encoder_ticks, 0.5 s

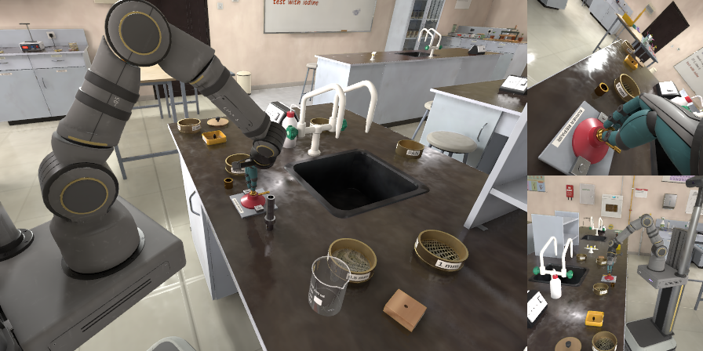R joints 13 25 -12 114 58 51 -122, 447 -58 63, 0 0 -100, 57 82 0, 4, tips 13 30 104, 21 45 105, 6 48 105. Torso joints 570. Camera -61 -490 503, 68 52 -52, 62 -78 2
2199,2336,1909,3348,2713,2624,663,4,13,30,104,21,45,105,6,48,105,570

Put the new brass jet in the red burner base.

2201,2342,1911,3349,2719,2620,655,0,13,38,102,20,42,104,5,43,103,570
